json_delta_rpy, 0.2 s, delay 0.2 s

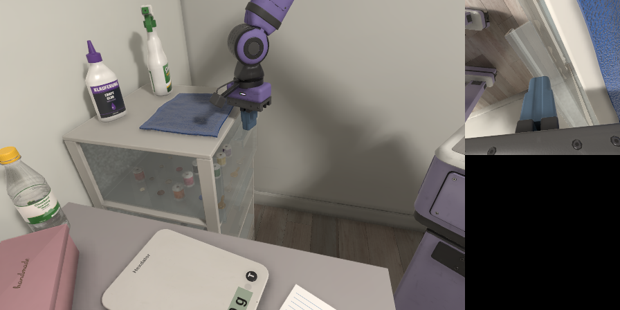R 725 332 208, -1 0 -100, 96 29 -1, 0. Camera 258 738 525, 67 -50 -56, -62 -78 -5

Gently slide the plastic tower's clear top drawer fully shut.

{"arm": {"position": {"x": 4.0, "y": 2.9, "z": 0.0}}}
